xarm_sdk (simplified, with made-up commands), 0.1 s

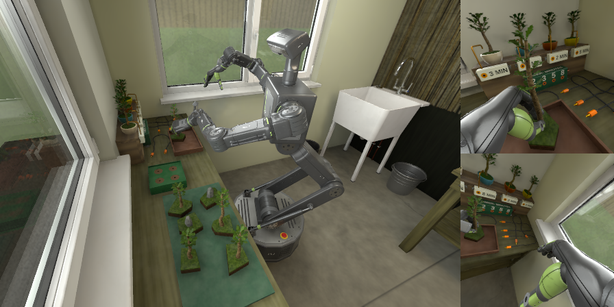R 385 -357 293, 0 1 -100, 90 -43 0, 96, tips 15 -12 123, 21 106 124, 4 106 125, -13 107 122, -28 104 102. L 597 -172 74, 28 -46 -84, -95 -26 -17, 6, tips 15 -34 124, 23 -56 125, 5 -55 125, -10 -43 56, -22 -42 51. Base. Camera 316 956 707, -3 -82 -58, -100 2 3
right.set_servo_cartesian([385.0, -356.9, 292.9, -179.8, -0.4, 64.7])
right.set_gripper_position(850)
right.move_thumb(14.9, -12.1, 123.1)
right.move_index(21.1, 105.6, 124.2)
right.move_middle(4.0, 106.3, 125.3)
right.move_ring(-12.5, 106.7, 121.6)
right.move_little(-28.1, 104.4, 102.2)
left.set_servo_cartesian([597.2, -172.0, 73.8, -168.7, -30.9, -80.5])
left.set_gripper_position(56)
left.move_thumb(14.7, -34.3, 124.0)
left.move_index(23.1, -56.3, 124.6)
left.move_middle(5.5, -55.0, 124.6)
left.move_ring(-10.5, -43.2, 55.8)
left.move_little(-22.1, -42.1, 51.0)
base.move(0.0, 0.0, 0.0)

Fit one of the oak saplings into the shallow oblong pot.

right.set_servo_cartesian([385.1, -356.7, 292.8, -179.8, -0.4, 64.7])
left.set_servo_cartesian([597.7, -171.6, 73.4, -168.7, -30.8, -80.5])
left.set_gripper_position(0)
left.move_thumb(16.5, -46.5, 120.6)
left.move_index(22.4, -50.3, 122.9)
left.move_middle(5.3, -48.7, 121.4)
left.move_ring(-10.2, -42.7, 55.8)
left.move_little(-21.4, -41.3, 50.9)
base.move(-0.1, 0.1, 0.0)
